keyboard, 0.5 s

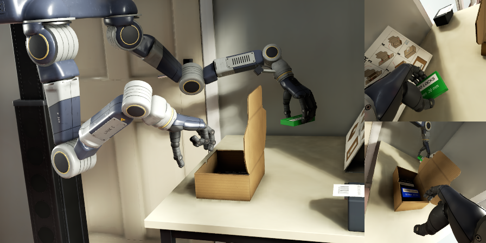R 6 351 1213, 21 97 16, 78 -26 56, 76, tips 15 1 124, 24 93 125, 6 92 125, -10 40 67, -22 39 60. L 361 368 1618, 0 100 0, -60 0 80, 52, tips 15 -13 124, 21 -80 125, 4 -81 125, -13 -80 122, -28 -76 109. Base. Camera 498, -2 21 98, 100 7 0

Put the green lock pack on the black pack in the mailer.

L> a134 r17 s12 e18 x15
